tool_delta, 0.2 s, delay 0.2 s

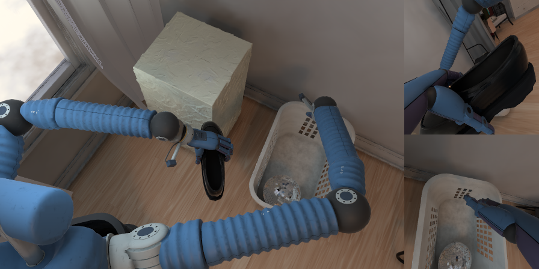R 407 1298 580, -45 87 -20, 79 50 36, 47, tips 78 101 98, 36 157 114, 6 170 120, -24 160 116. L 6 1034 363, 17 97 -14, -98 16 -8, 85, tips 14 6 145, 23 -93 143, 6 -95 143, -11 -98 138. Camera 1713, -2 91 40, 100 2 0

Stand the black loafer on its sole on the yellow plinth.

R500500501500500500501t499500500i500501500m500500500r500501499 L458481411505496481485t500483503i499516499m500508499r500505500
